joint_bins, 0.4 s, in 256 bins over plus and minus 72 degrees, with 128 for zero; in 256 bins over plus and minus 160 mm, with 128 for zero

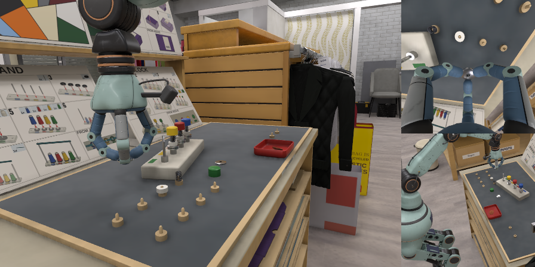R joints -16 39 69 -3 61 -57, 572 171 79, 0 1 -100, 26 96 1, 21, tips 0 -19 132, 17 9 133, -16 8 132. Torso joints 156. Base. Camera 228 502 221, 48 -85 -21, -87 -49 -4

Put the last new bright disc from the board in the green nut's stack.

142 120 132 131 132 116 12 128 128 128 128 128 128 128 128 128 128 128 128 128
